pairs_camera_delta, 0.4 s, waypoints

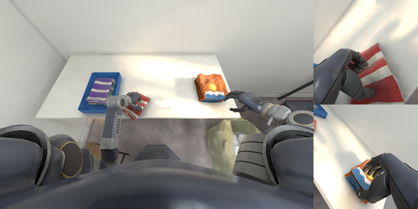R 387 -2 556, -19 15 97, -46 -89 5, 45, tips 15 17 124, 21 77 126, 4 76 125, -12 76 122, -28 79 109. L -137 -3 725, 0 46 89, -36 83 -43, 55, tips 14 -12 124, 21 -80 125, 4 -82 125, -12 -76 122, -28 -78 109. Base. Head 0 62. Camera 666, 0 -47 -88

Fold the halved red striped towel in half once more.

R: position x=+0 y=+0 z=+0 thumb thumb_x=+0 thumb_y=+0 thumb_z=+0 index index_x=+0 index_y=+0 index_z=+0 middle middle_x=+0 middle_y=-1 middle_z=+0 ring ring_x=+0 ring_y=+0 ring_z=+0 little little_x=+0 little_y=-1 little_z=+0 | L: position x=-3 y=+2 z=+0 rotation rx=+0.0 ry=-4.8 rz=-8.9 grip=-1 thumb thumb_x=+1 thumb_y=+0 thumb_z=+0 index index_x=+0 index_y=+2 index_z=+0 middle middle_x=+0 middle_y=+2 middle_z=+0 ring ring_x=+0 ring_y=+2 ring_z=+0 little little_x=+0 little_y=+0 little_z=+0 | base forward=+1 left=+0 turn_left=+0.0
